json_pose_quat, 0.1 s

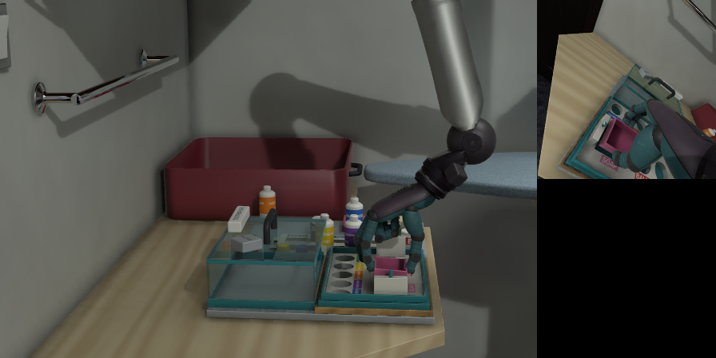R 358 240 77, 5 6 -100, 94 32 7, 47, tips 15 13 125, 24 74 126, 7 75 125, -10 42 56, -22 42 51. Base. Camera -86 1557 541, 44 -87 -23, -90 -44 -2
{"arm": {"position": [0.358, 0.240, 0.077], "rotation": [0.003, 0.580, 0.813, 0.038], "gripper": 0.047, "thumb": [0.015, 0.013, 0.125], "index": [0.024, 0.074, 0.126], "middle": [0.007, 0.075, 0.125], "ring": [-0.010, 0.042, 0.056], "little": [-0.022, 0.042, 0.051]}, "base": [0.000, 0.000, 0.000]}

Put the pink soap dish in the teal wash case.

{"arm": {"position": [0.356, 0.241, 0.071], "rotation": [0.003, 0.580, 0.813, 0.039], "gripper": 0.032, "thumb": [0.017, 0.032, 0.122], "index": [0.023, 0.063, 0.124], "middle": [0.006, 0.066, 0.123], "ring": [-0.011, 0.042, 0.057], "little": [-0.022, 0.042, 0.050]}}
